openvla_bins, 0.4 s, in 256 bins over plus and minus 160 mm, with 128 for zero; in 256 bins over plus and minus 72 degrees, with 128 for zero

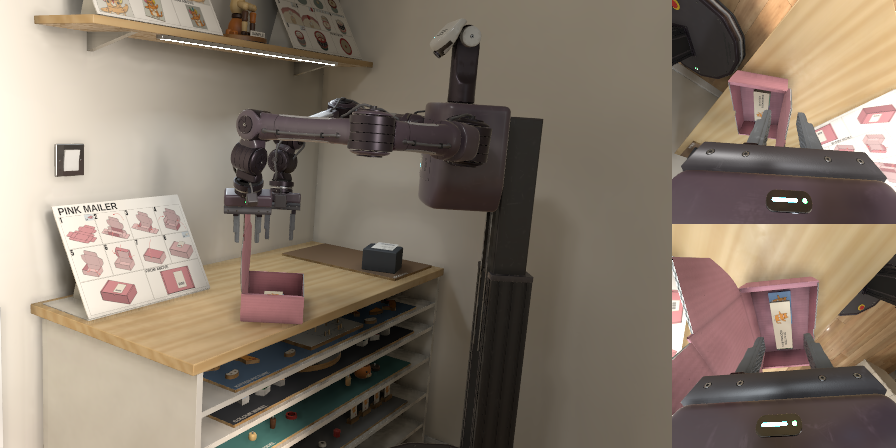R -160 32 1885, -5 100 3, 100 5 6, 55. L -216 31 1634, -9 88 47, -99 -2 -14, 36. Base. Camera 569, 7 -98 -18

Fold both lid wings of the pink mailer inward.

92 88 186 116 128 127 114 119 123 130 127 135 129 84 128 128 128
